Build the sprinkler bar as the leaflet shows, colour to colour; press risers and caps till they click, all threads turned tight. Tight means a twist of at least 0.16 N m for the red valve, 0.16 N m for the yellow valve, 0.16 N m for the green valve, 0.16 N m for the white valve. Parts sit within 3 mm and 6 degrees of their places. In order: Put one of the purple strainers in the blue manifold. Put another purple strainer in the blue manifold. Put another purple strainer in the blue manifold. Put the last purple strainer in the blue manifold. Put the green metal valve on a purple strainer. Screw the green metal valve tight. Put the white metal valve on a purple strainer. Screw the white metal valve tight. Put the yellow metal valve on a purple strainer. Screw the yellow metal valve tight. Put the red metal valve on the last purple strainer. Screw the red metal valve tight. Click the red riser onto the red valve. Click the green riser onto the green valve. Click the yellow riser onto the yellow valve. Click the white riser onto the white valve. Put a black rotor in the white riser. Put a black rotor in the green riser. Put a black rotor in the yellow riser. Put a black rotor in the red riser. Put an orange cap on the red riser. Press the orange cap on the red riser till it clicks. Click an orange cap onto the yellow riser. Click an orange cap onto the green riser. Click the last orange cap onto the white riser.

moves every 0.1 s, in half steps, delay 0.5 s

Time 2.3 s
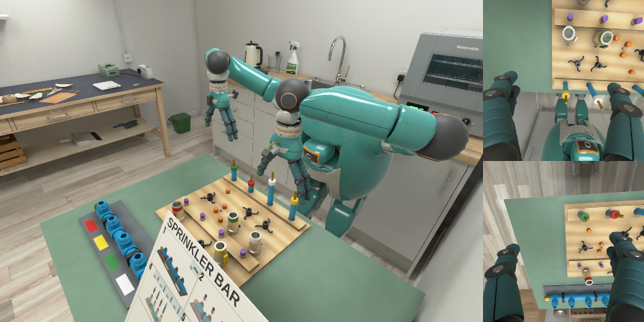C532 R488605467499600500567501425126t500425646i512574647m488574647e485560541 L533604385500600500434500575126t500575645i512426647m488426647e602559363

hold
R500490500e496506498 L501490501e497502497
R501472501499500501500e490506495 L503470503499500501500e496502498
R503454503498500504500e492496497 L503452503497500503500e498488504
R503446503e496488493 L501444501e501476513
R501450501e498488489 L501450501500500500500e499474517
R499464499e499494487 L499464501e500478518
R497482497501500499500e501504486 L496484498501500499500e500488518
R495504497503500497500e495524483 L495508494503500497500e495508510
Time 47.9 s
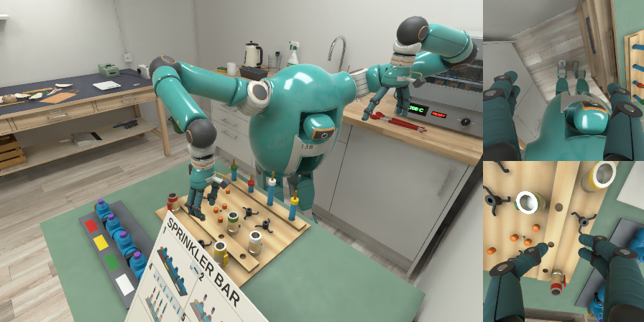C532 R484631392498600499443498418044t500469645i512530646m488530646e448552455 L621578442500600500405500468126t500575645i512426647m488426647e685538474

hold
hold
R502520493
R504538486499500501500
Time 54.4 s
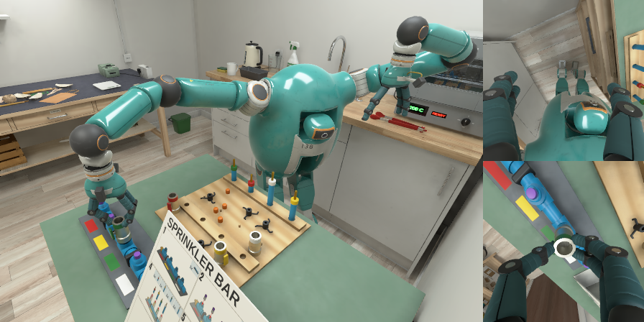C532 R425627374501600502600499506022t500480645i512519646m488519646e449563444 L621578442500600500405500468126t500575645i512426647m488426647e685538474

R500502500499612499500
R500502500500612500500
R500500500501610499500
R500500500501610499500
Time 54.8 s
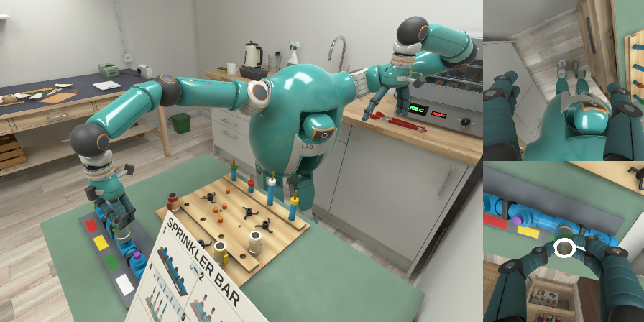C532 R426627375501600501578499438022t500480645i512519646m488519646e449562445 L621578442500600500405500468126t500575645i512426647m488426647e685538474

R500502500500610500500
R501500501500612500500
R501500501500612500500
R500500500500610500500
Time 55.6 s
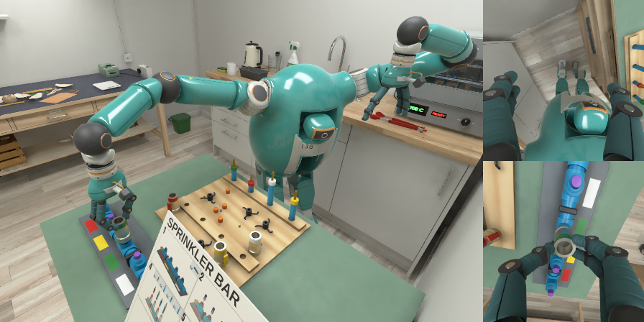C532 R426627375500600499429499430022t500480645i512519646m488519646e448560447 L621578442500600500405500468126t500575645i512426647m488426647e685538474

R501500499501612499500
R500500500500612500500
R500500500500610500500
R499500499500606500500
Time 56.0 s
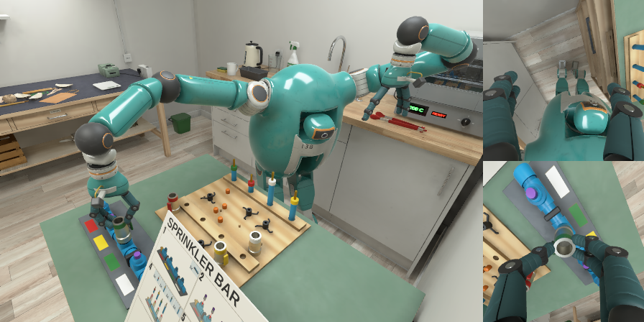C532 R426627374499600499400499506022t500480645i512519646m488519646e448560447 L621578442500600500405500468126t500575645i512426647m488426647e685538474

R499500499500594500500e505496493
R500500500500576500500
R500500500500544500500
hold
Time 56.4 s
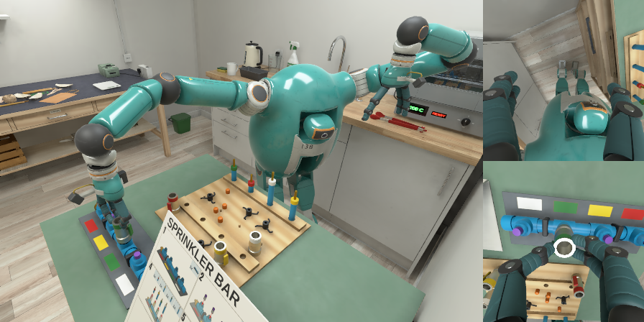C532 R426627374498600500438499579022t500480645i512519646m488519646e448561446 L621578442500600500405500468126t500575645i512426647m488426647e685538474

hold
Rt500511496i500492497m500492497
R500496500t500504499i500497499m500497499
Rt500499500i500501500m500501500
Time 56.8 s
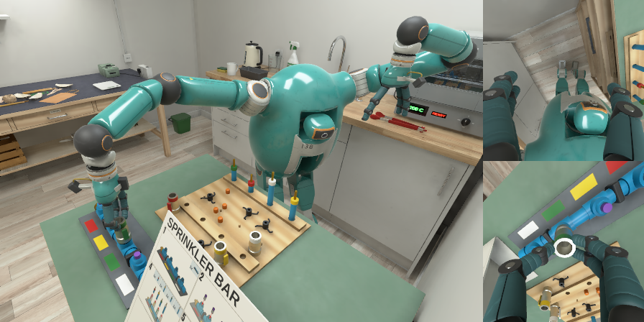C532 R426627374498600501489499599022t500480645i512519646m488519646e449561445 L621578442500600500405500468126t500575645i512426647m488426647e685538474

R500494500499496499500t500498500i500502500m500502500
R500494500500472500500t500497500i500503500m500503500
R500496500500442500500t500496500i500504500m500504500
R501500499500418500500t500495500i500505500m500506500
R500500500499402501500m500504500
R500500500499394501500
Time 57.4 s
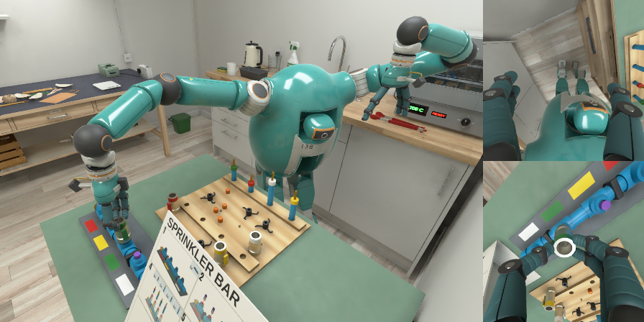C532 R426627374498600501489499599024t500479645i512520646m488520646e449561445 L621578442500600500405500468126t500575645i512426647m488426647e685538474

R500500500500392500500
R500502500500392500500
R500500500500394500500
R500500500500394500500
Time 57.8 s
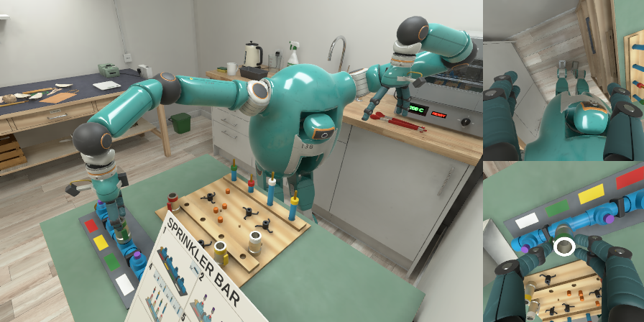C532 R426626374499600500443499582034t500474645i512525646m488525646e449561446 L621578442500600500405500468126t500575645i512426647m488426647e685538474

R500500500500392500500
R500500500499392501500
R500500500499394501500
R500500500501392501500
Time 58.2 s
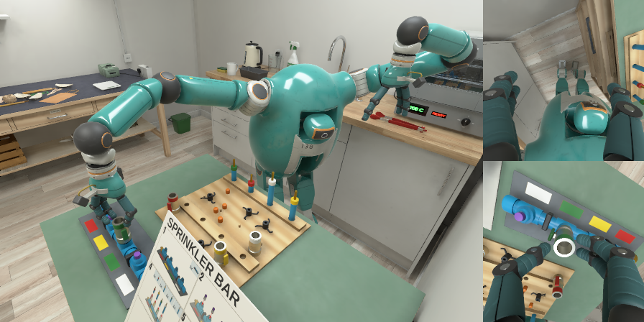C532 R426626374499600499401499515037t500472645i512526646m488527646e448560446 L621578442500600500405500468126t500575645i512426647m488426647e685538474

R500500500501392501500
R500500500500394500500
R500500500500392500500
R500500500500394500500
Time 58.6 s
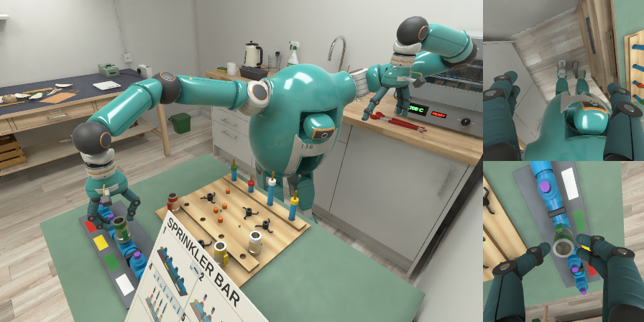C532 R426626374500600498415499447037t500472645i512526646m488527646e448561446 L621578442500600500405500468126t500575645i512426647m488426647e685538474

R500500500500394500500
R500500500500394500500
R500500500499392501500
R500500500499392501500
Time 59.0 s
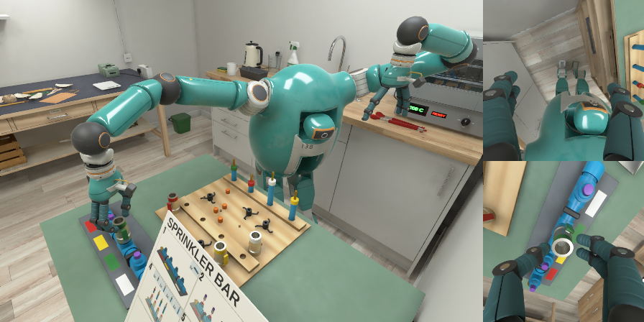C532 R426626374501600499480499402037t500472645i512526646m488527646e448561446 L621578442500600500405500468126t500575645i512426647m488426647e685538474

R500500500500392500500
R500502500500394500500e502500493
R500502500500398500500
R500500500499408501500
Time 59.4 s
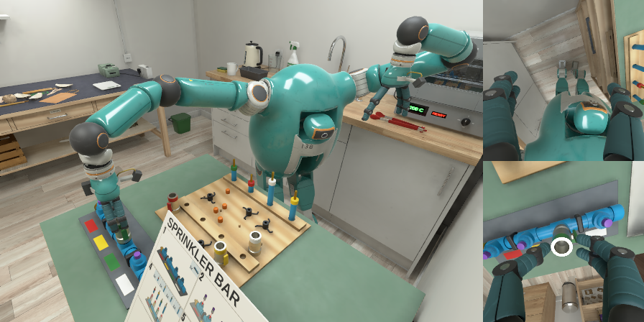C532 R426626374502600500565499424037t500472645i512526646m488527646e449563445 L621578442500600500405500468126t500575645i512426647m488426647e685538474

R500504500500426503500
R500502500500458500500
hold
hold
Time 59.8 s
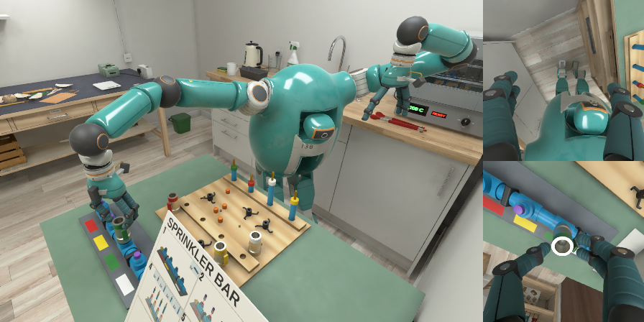C532 R426626374501600501600499495037t500472645i512526646m488527646e449563444 L621578442500600500405500468126t500575645i512426647m488426647e685538474

hold
R500500503499500501500t500503500i500497500m500496500
R498500504497500503500t500504500i500496500
R498500504t500504500m500496500
